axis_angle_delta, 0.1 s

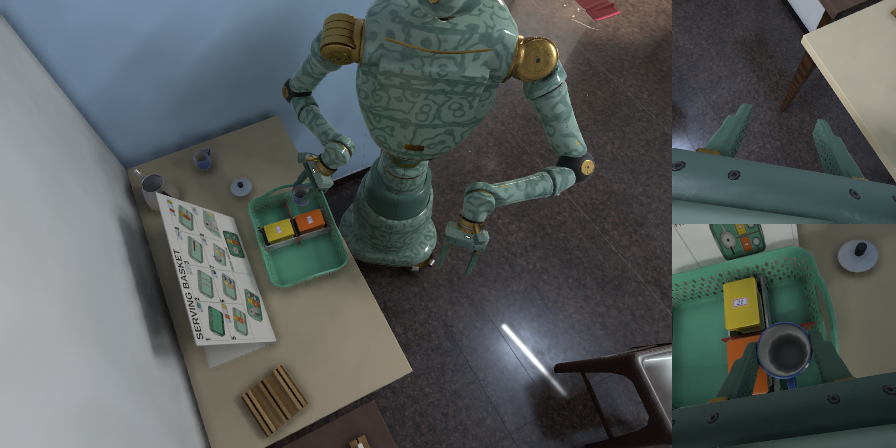R 277 -335 131, 31 -56 -77, -87 -49 1, 54. L 481 149 177, 63 -10 -77, -15 -99 1, 68. Base. Camera 947 -126 1310, -44 -6 -90, -14 99 0

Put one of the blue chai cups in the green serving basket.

right position: -0.6 0.3 -0.4; rotation: 0.17 0.27 -0.95 1.7; gripper: 4.7
left position: 0.0 0.0 0.0
base: 0.0 0.0 0.0
